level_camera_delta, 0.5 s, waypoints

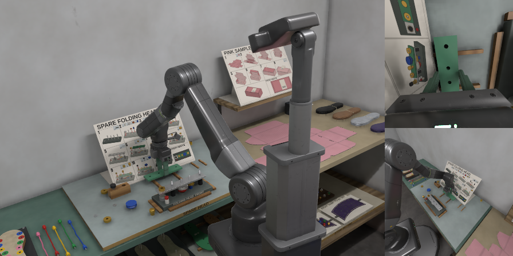R -191 844 1513, 0 100 0, 55 0 -84, 47. Base. Camera 1699, -3 39 92, 100 7 0

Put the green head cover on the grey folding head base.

R593409375500500500490 B500500500
